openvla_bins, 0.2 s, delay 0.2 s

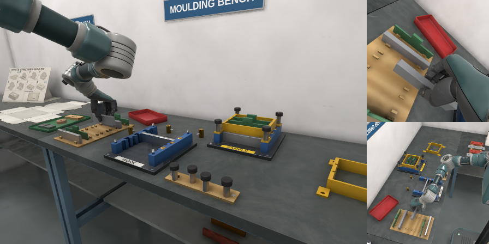R -350 -17 961, 2 96 29, 53 -26 81, 8, tips 17 34 124, 21 58 126, 4 56 125, -12 55 121, -27 53 108. Base. Camera 347, -3 -95 -30

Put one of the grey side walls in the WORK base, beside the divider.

161 125 114 126 123 129 0 128 128 128 128 128 128 128 128 128 128 128 128 128 128 128 128 128 128
